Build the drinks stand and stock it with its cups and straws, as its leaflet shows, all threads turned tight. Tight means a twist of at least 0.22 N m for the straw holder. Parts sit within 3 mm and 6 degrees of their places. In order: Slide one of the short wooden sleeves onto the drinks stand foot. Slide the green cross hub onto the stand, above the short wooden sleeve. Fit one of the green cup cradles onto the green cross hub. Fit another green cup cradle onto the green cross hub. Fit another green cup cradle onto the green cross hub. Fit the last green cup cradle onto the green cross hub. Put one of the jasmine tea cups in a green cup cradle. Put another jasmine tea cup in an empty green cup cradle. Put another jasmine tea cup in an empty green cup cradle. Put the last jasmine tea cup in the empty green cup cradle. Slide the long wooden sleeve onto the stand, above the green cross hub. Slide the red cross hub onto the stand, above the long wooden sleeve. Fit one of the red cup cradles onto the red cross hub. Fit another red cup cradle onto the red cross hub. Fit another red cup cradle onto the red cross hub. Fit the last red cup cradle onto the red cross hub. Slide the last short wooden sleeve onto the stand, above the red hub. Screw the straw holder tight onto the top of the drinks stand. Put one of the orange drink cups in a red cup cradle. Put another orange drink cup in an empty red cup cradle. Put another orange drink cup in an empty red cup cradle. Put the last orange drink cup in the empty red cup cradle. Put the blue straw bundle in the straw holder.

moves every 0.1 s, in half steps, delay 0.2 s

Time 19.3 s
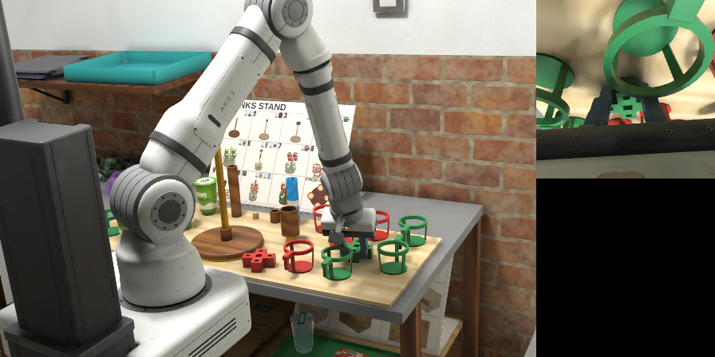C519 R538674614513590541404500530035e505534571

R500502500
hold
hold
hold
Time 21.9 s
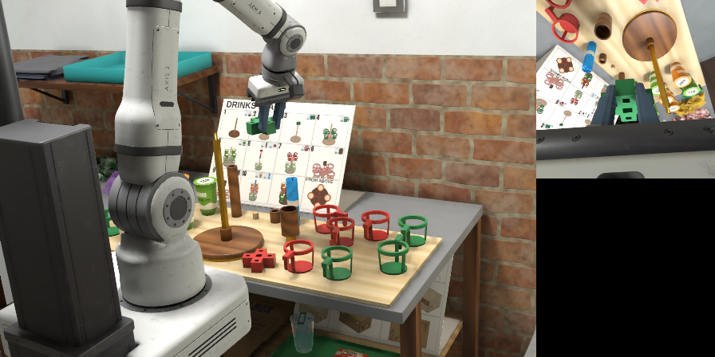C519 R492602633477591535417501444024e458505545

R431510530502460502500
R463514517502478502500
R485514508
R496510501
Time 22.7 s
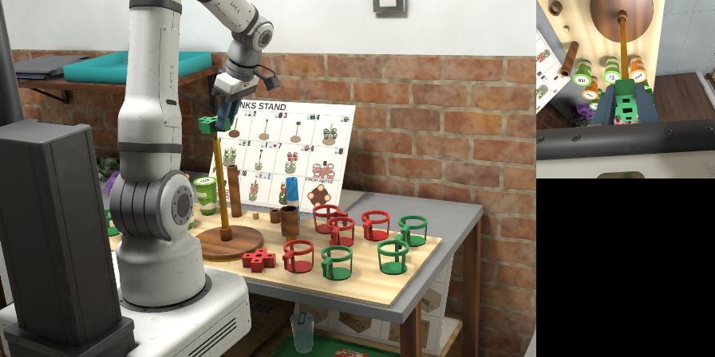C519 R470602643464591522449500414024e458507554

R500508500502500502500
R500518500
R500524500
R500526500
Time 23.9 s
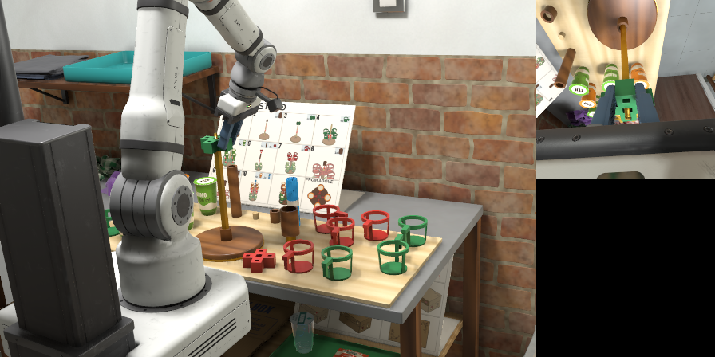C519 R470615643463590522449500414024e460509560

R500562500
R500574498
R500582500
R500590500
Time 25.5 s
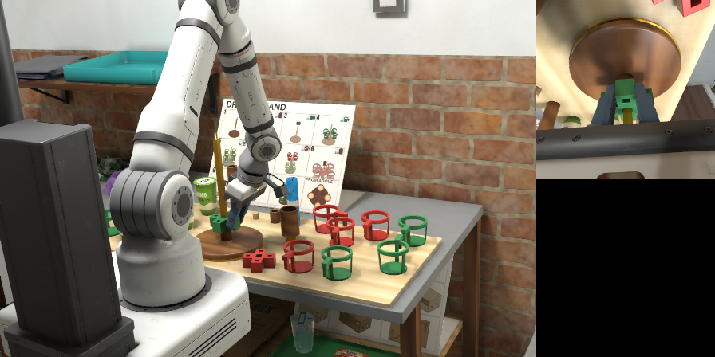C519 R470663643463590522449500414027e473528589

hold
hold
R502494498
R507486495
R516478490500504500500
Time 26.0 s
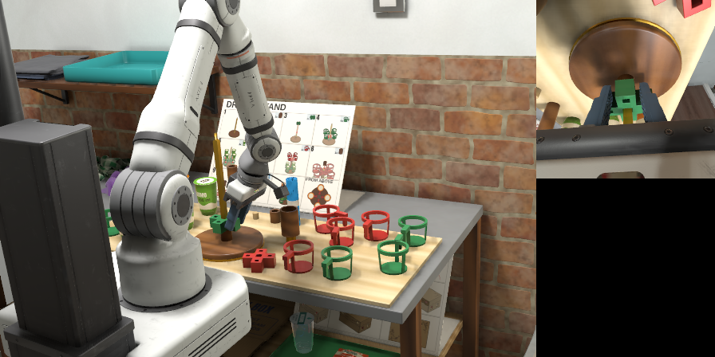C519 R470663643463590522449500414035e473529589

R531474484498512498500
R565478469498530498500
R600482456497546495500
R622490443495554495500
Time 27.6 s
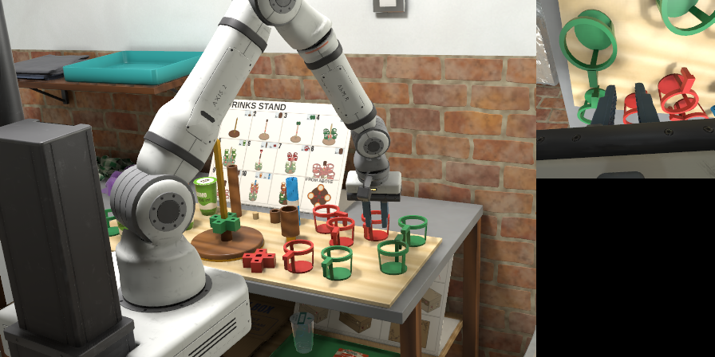C519 R553657613509595530404500529024e500527565

R521512497
hold
R502502500500502498500
R500500500
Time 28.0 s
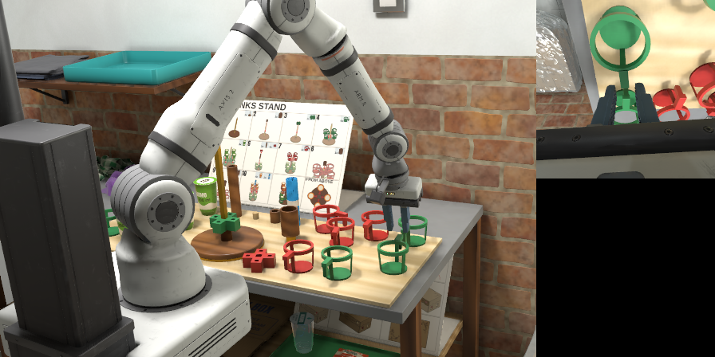C519 R562660612512595528409499541024e506531565

hold
hold
R500508500
R500516500500498500500
R500526500
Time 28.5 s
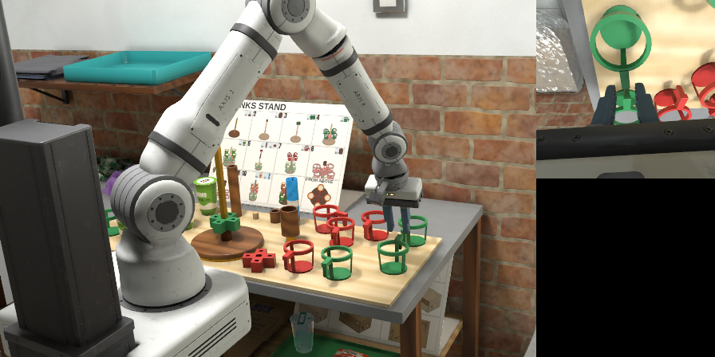C519 R562660612513595529409500542024e506531565

R500528500
R500520500
R500510500500500500484
hold
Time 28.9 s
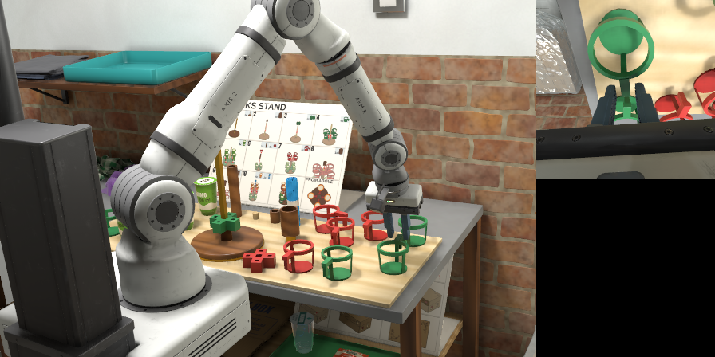C519 R562664612513595529409500541024e508534566

R498502500
hold
hold
hold
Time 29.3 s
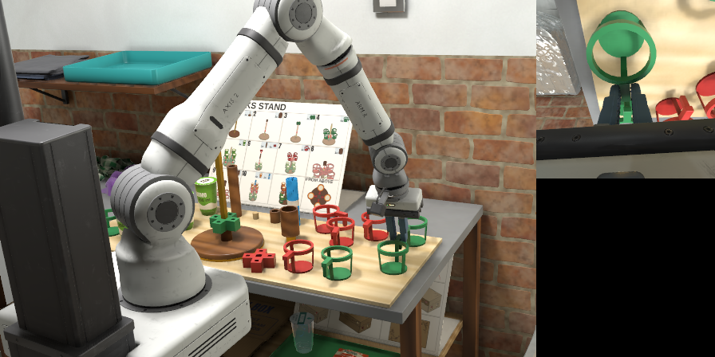C519 R562666612513595529409500541012e509534567

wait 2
R500494500
R500486500
R498466502
R490450502500498500500
R468434511500490500500
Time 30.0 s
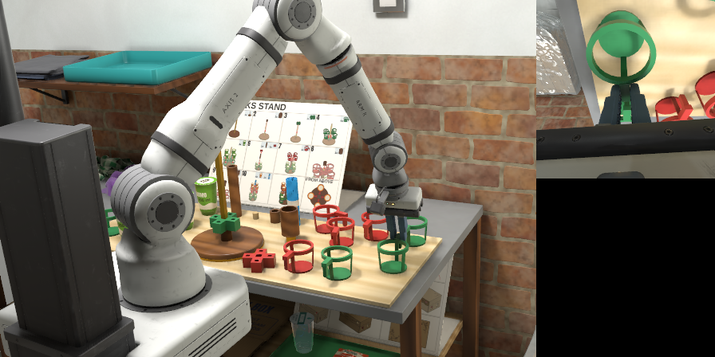C519 R562665612513595529409500541011e508534566

R440430519500478500500
R410440531500466500500
R389456538500454500500
R376472544500446502500
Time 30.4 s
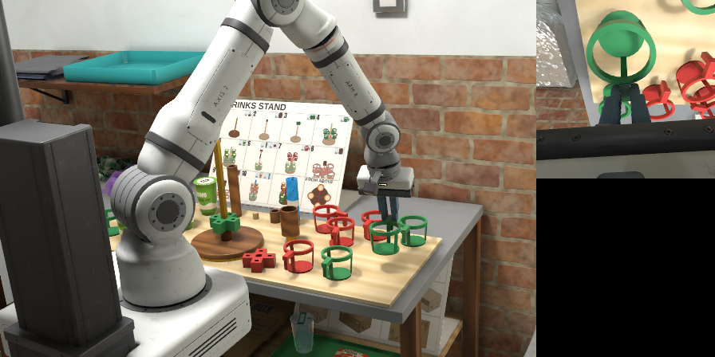C519 R556653614511595530406500534011e500526564

R370482545500440502500
R368488545500432502500
R368492543500426500500
R368494543500426502500
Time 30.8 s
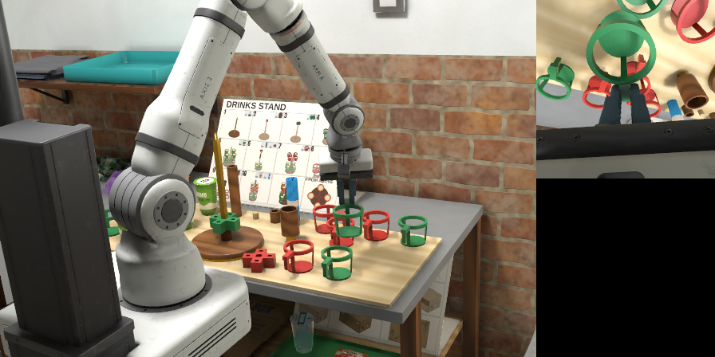C519 R532646622500595531400500499011e487519564

R368496543500426502500
R370500541500430502500
R370502541502436502500
R373508540502442502500
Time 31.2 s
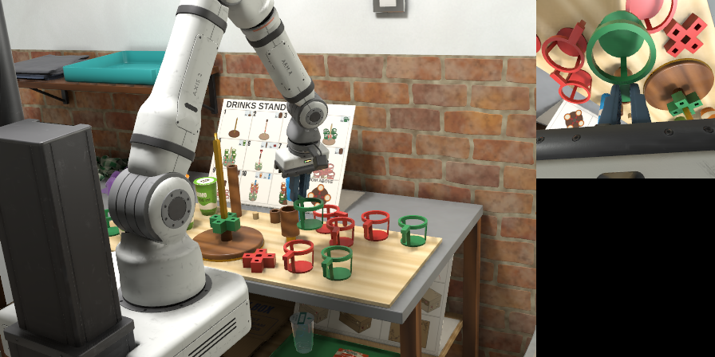C519 R505645631485595526413500450011e478517569

R379514539502450500500
R409522529500464500500
R440526519500478502500
R472522510500490502500
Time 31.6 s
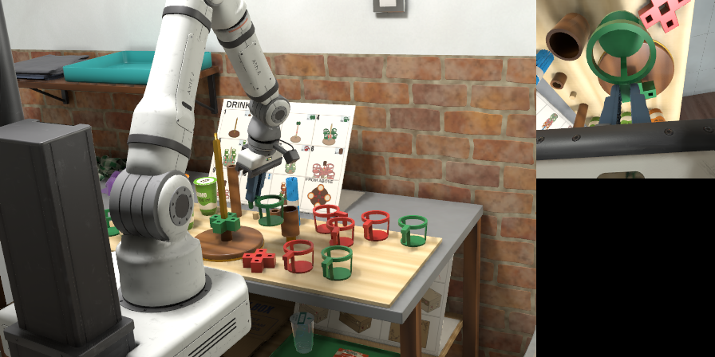C519 R479646639475595518441500419011e469518576

R487518506
hold
hold
hold
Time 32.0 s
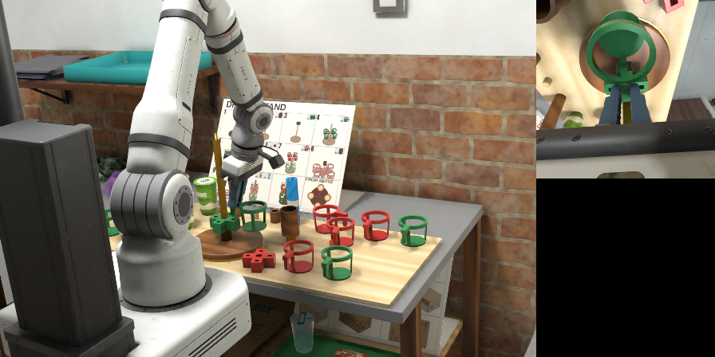C519 R471651642473595515450500414011e467521581

hold
R500500500
R500504500
R500506498
R500510498
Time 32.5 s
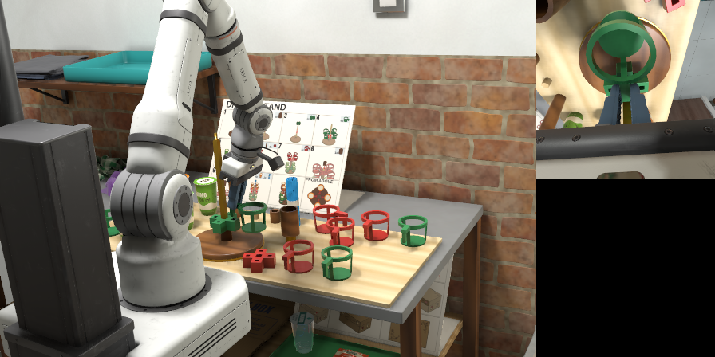C519 R471651642473595516449500414011e467521581

R500512500
R500512500
R500512500
R500510500
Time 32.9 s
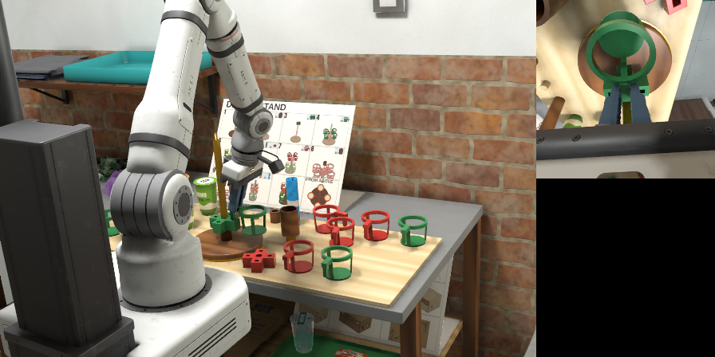C519 R471653642473595516449500414011e467522583

R500512500
R500512500
R500512498
R500512498
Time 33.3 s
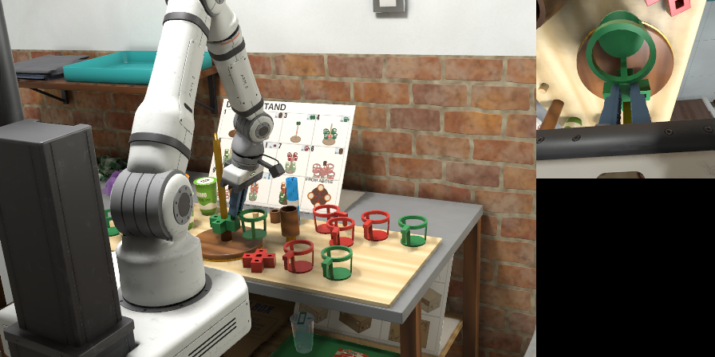C519 R471656642473595516449500414011e468523584

R500510500
R500508500
R500506500502500500512
R500504500
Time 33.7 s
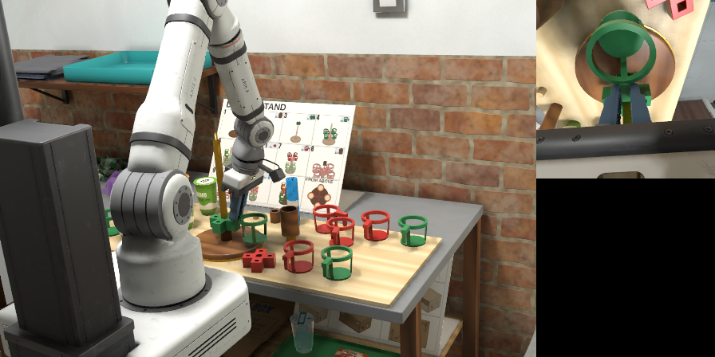C519 R471658642473595516449500414011e469524586

R500502500
hold
hold
hold
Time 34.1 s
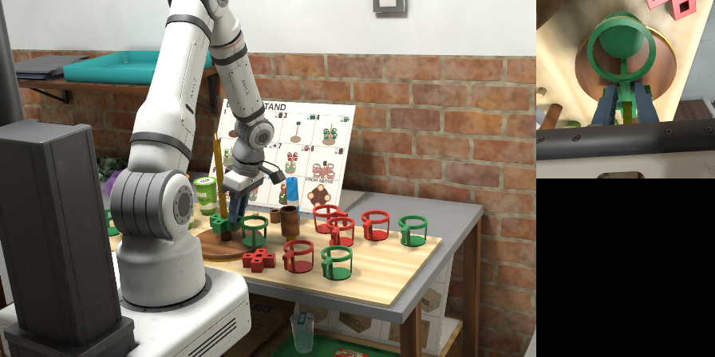C519 R471659642473595516449500414023e469525586

hold
R500492500
R500484498500502498500
R505478497498504498500
R512478490497510495500
R537480471492526489500
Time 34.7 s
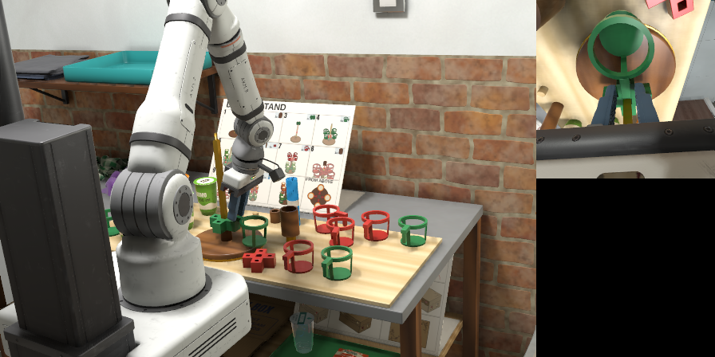C519 R471657642473595517449501414023e468524585

R561484446487542482500
R579490431481550479500
R584496424479552481500
R584502422475556480500
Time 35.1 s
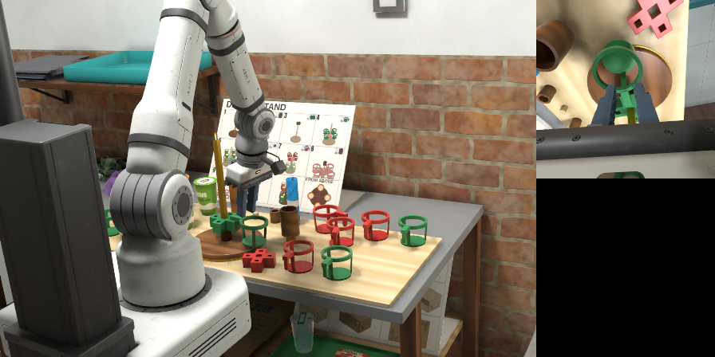C519 R480653634485598514432501427023e468520579

R583504419472558482500
R581506415466564485500
R580506411461568488500
R579508407457574492500
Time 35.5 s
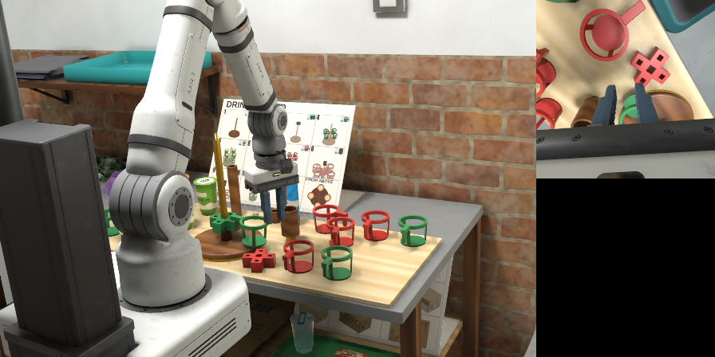C519 R496653619500600499409500459023e471518574

R577508406456576495500
R570510407455578501500
R561512414457574506500
R544514436464562509500
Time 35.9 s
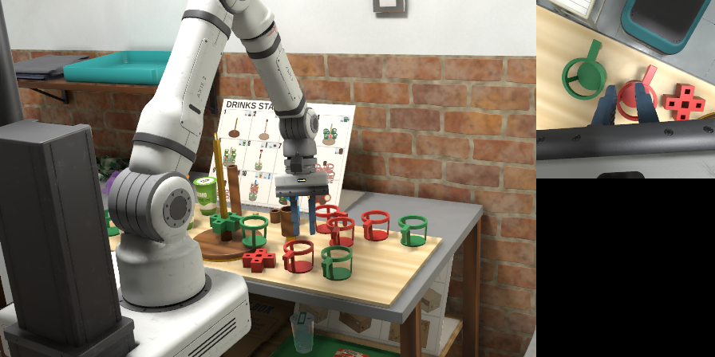C519 R512655600496596471400499510023e480521575

R526516459476544509500
R511516479487526506500
R504514488493512503500
hold
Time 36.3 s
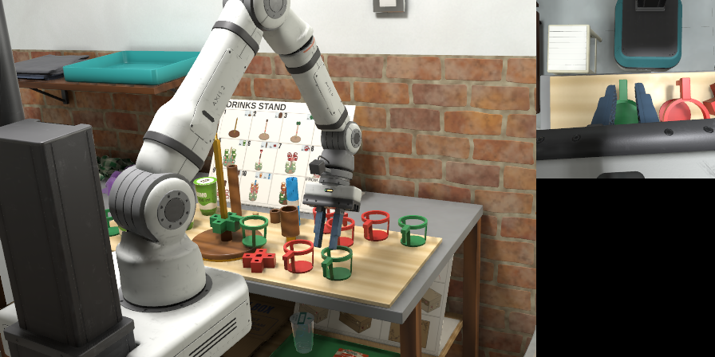C519 R520658588476587457412500548023e495530577

hold
hold
R500508500
R500518500
R500526500
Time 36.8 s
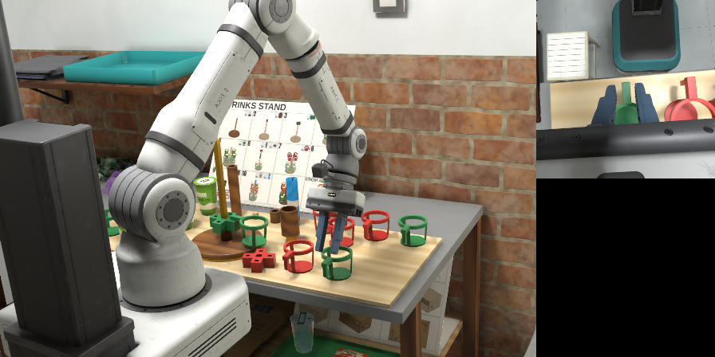C519 R520659587474586456414500550023e498532577

R500528500
R498522498
R500512500500502498485
R500504500
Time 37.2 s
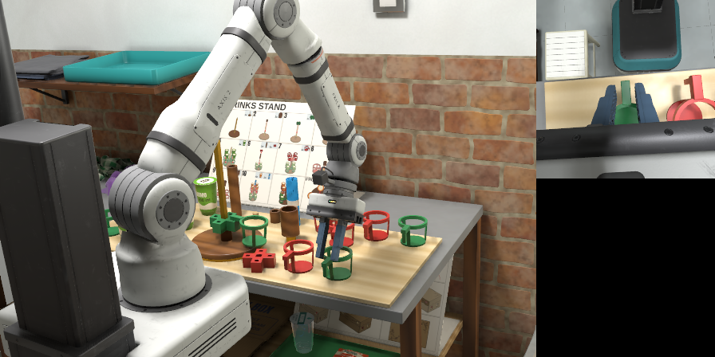C519 R520664587474586456413500550023e500535579

R500502500500500500500
hold
hold
hold
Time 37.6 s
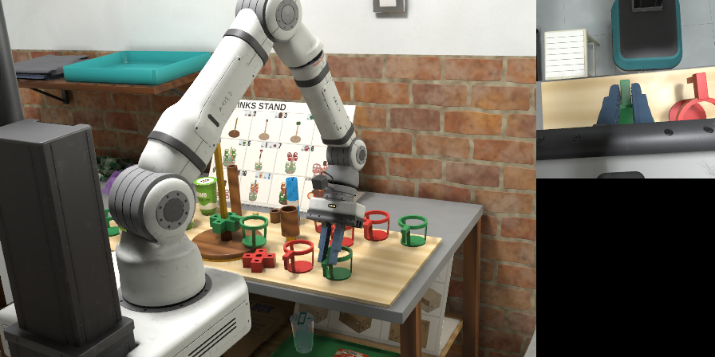C519 R520666587475586456414500551012e500536580

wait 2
R500494500
R500484500
R500464502
R499444510
R497422532
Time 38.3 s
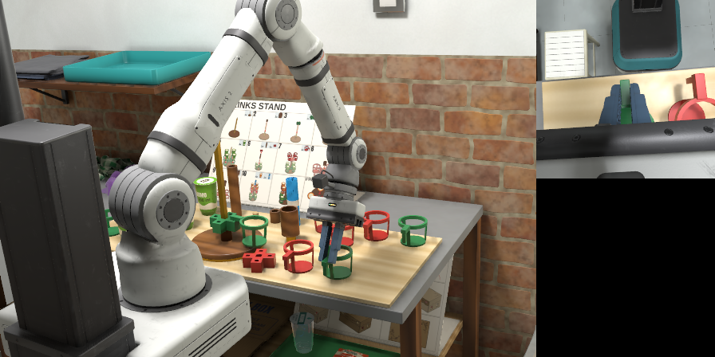C519 R521664587475586456414500551011e500535579

R495410558
R491416588
R486434609
R479454624
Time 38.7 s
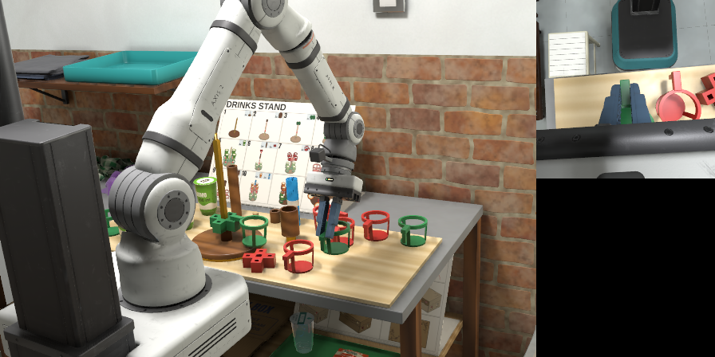C519 R520650594475586456414500550011e493529576

R471466629
R457476625
R440484618500500500500
R420494603
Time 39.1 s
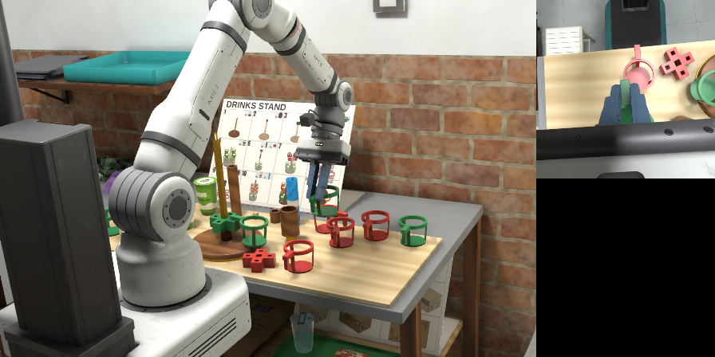C519 R516639617475586456414501550011e488531585

R402504588
R386512572
R378518561
R377530550
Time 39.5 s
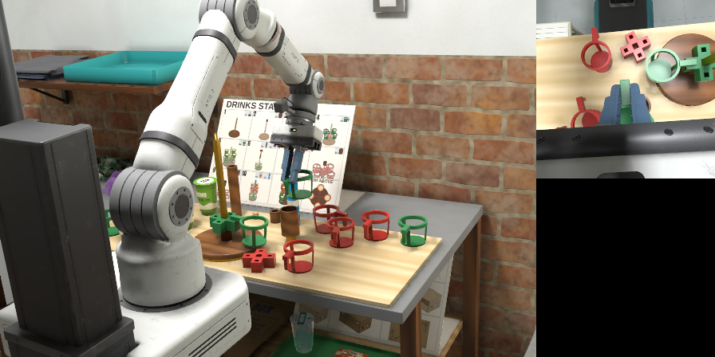C519 R501637639475586455413501550011e480537595

R385538541
R413544529
R443542518
R471536508
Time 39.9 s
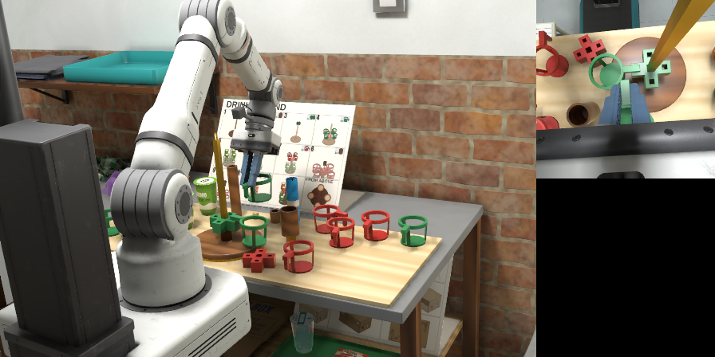C519 R476643650475586455413501550011e469540603

R488526502
R496516499
hold
hold
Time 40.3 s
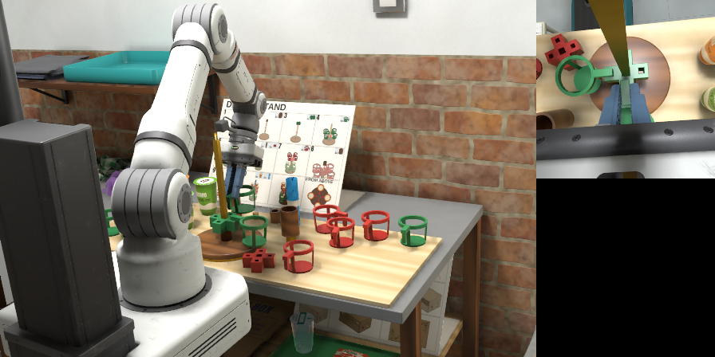C519 R468650653475586456414501550011e465544607

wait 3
R500502500
R500506500
R500510500
R500512500
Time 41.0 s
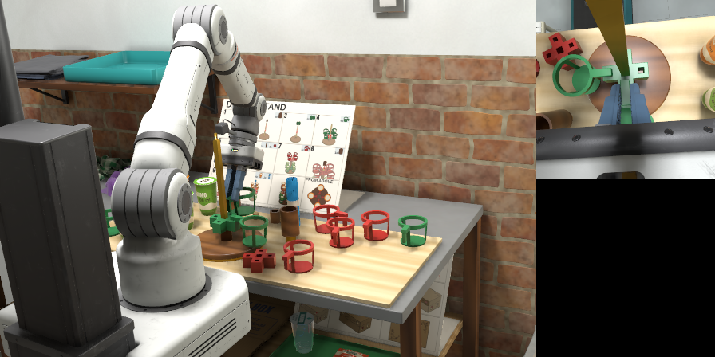C519 R468651653475586456414500550011e465544607

R500512500502500500500
R500512500
R500512498
R500512500
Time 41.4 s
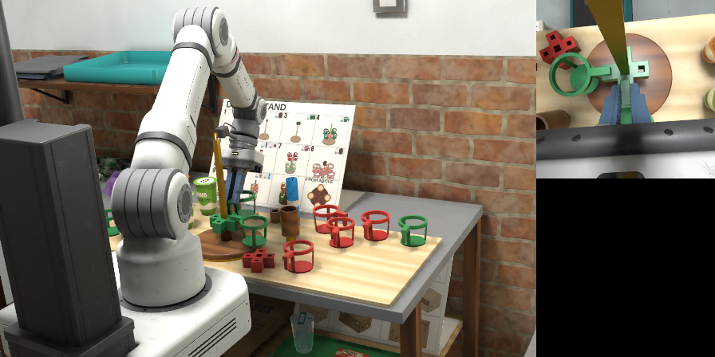C519 R468653653475586456414500550011e466545608

R500512500
R500512500
R500510500
R500510500
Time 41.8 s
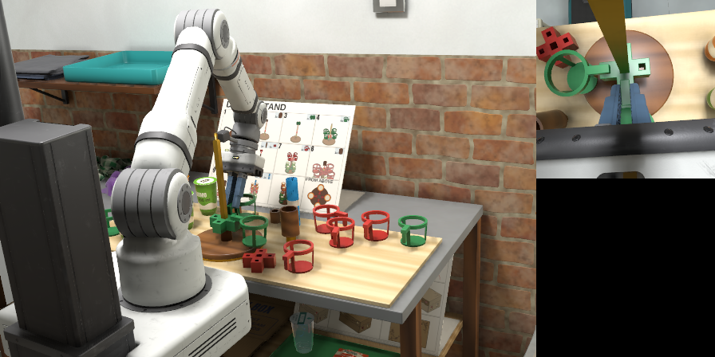C519 R468656653474586456414500550011e466547609

R500508500
R500506500500498500512
R500504498
hold
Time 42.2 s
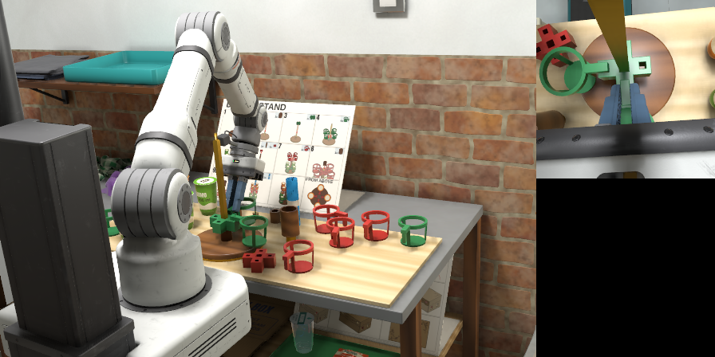C519 R468658653474586456414500550011e466548610

hold
R500500500
hold
hold
